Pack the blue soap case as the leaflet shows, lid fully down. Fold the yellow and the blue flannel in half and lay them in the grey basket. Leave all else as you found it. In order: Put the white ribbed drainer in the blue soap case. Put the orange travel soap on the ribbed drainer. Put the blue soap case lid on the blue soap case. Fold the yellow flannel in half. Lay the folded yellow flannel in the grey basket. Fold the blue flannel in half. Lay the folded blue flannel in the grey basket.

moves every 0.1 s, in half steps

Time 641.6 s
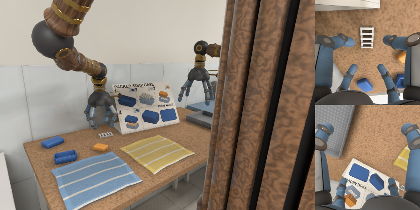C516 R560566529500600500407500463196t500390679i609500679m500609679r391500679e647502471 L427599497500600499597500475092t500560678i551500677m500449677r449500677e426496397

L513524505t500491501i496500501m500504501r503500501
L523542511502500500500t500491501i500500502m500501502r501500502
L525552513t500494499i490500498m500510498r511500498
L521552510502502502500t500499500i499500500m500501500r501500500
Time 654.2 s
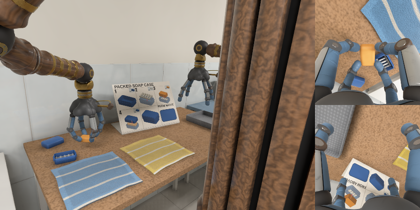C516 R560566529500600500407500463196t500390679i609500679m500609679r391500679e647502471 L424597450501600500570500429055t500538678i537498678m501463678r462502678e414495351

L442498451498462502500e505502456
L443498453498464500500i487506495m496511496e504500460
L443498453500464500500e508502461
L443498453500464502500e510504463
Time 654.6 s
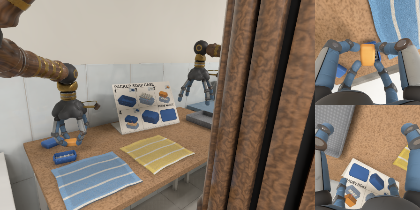C516 R560566529500600500407500463196t500390679i609500679m500609679r391500679e647502471 L413596441501600500586500449055t500538678i537499678m501463678r462502678e416495341

L443498455500464502500e511504467
L450498460500468500500i487507495m495511496r511495496e509504474
L462498467500474500500
L475498479498484502500
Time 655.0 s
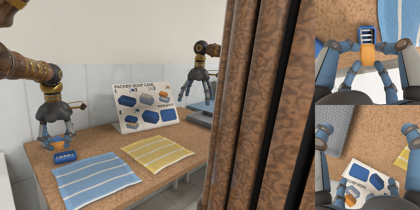C516 R560566529500600500407500463196t500390679i609500679m500609679r391500679e647502471 L401597432500600500596500472055t500538678i537499678m501463678r462501678e418496333

hold
hold
L504498499500500500500i487508495r511494496
hold
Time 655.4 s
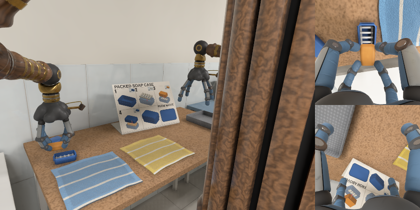C516 R560566529500600500407500463196t500390679i609500679m500609679r391500679e647502471 L400597431500600500596500473055t500538678i537499678m501463678r462501678e418496333

L511502504
L523510513
L532516518
L532520518502502500500i487509494m494511496
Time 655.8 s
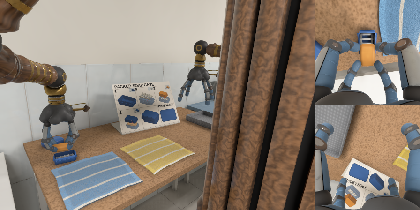C516 R560566529500600500407500463196t500390679i609500679m500609679r391500679e647502471 L405600434500600500596500473055t500538678i537499678m501463678r462501678e420498335

L523520513
L513518505
L504516499
L502518498
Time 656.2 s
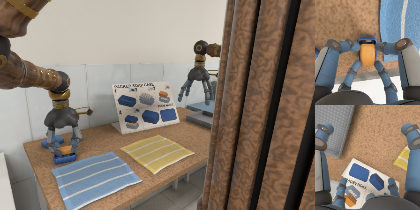C516 R560566529500600500407500463196t500390679i609500679m500609679r391500679e647502471 L407604436500600500596500473055t500538678i537499678m501463678r462501678e422501337

L502518500m493511496r511494496e499502513
L502516500
L502510498
L503504497
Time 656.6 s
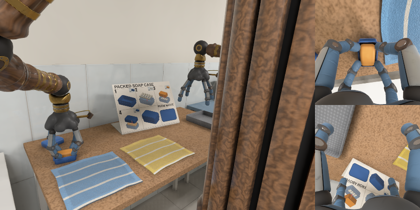C516 R560566529500600500407500463196t500390679i609500679m500609679r391500679e647502471 L407607436500600501596500473055t500538678i537499678m501463678r462501678e422501338

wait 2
Lt500493497i490504496m496508497r509496497
Lt500498499i497502499m498503499r503498499
Lt500501500i501500500m500499500r499500500
Lt500502500i501501500m500499500r498500500
Lt500502500i502501500m499498500r498500500
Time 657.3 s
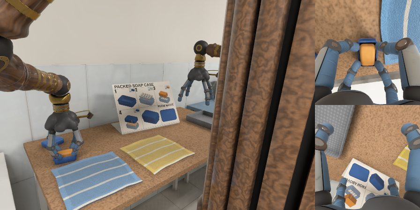C516 R560566529500600500407500463196t500390679i609500679m500609679r391500679e647502471 L407607436500600501596500473058t500540678i539498678m502462678r461502678e422501338

Lt500503500i502501500m499497500r497499500
Lt500506500i507501500m499493500r493499500
Lt500513501i515502501m498485501r485498501
Lt500516500i523502500m498477500r477498501
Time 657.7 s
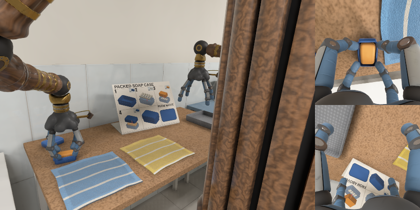C516 R560566529500600500407500463196t500390679i609500679m500609679r391500679e647502471 L407608435500600501596500473071t500547678i544499678m501456678r455501678e422501338

Lt500518501i526501500m499475501r475498501
Lt500517500i519500500m500480500r481499500
Lt500512500m500489500
Lr496501500
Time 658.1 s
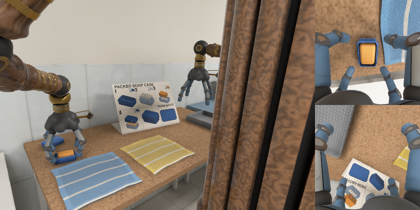C516 R560566529500600500407500463196t500390679i609500679m500609679r391500679e647502471 L407608436500600501596500473117t500568679i569500679m500431679r431499678e422501338

Li501500500
Lt500501500
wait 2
L500470500
L497444505
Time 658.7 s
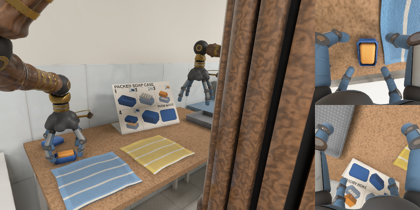C516 R560566529500600500407500463196t500390679i609500679m500609679r391500679e647502471 L407605436500600501596500473120t500570679i570500679m500430678r430500679e422501337

L482446520500504500500
L463462539500510500500
L446482555500514500500e464472571
L439496566500514500500e466472587
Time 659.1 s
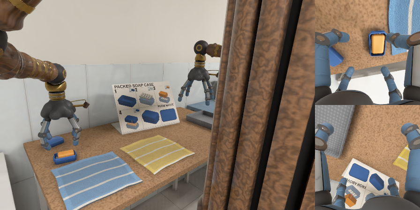C516 R560566529500600500407500463196t500390679i609500679m500609679r391500679e647501471 L399597443500600501594500467120t500570679i570500679m500430678r430500679e416496344

L435502569500516500500e473476594
L437504567500516500500e481478592
L436502565502516502500e487476593
L440500562502514502500e493476592
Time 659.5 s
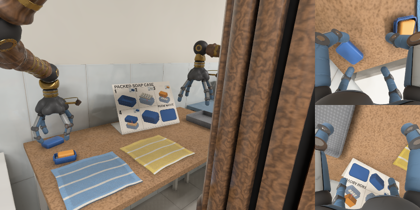C516 R560566529500600500407500463196t500390679i609500679m500609679r391500679e647502471 L386598457501600500590499457120t500570679i570500679m500430678r430500679e411490364

L453500549500512502500e499480580
L467498536501508504500e500486559
L483498518503504503500e503494532
hold
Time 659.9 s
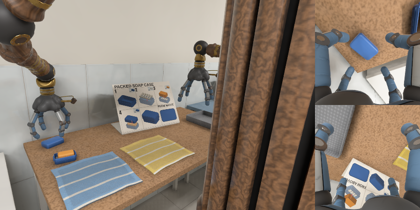C516 R560566529500600500407500463196t500390679i609500679m500609679r391500679e647502471 L376599467501600500586499450120t500570679i570500679m500430678r430500679e410487377

hold
hold
L497520503t500497500i497500500m500503500r503500500
L493544508498502500500t500495500i495500500m500505500r505500500
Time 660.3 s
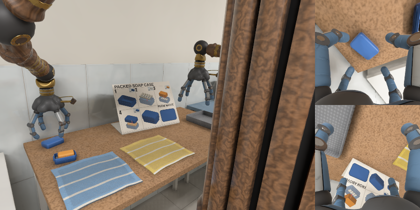C516 R560566528500600500407500463196t500390679i609500679m500609679r391500679e647502471 L376600467500600501587500450120t500570679i570500679m500430678r430500679e411488378

L496552509t500495500
L497546505t500495500i495500500m500505500r505500500
L500538500t500495500i495500500m500505500r505500500
L503530497i495500500m500505500r505500500
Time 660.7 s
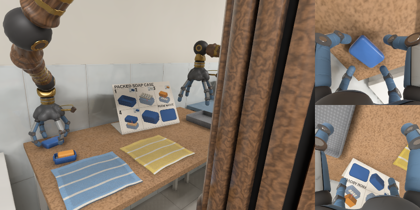C516 R560566529500600500407500463196t500390679i609500679m500609679r391500679e647502471 L374611469501600499586499449108t500563679i564500679m500436678r436500679e416491387

L503516497t500494499i491500499m500509499r509500499
Lt500499500i498500500m500501500r502500500
Lm500500501
Lm500498501
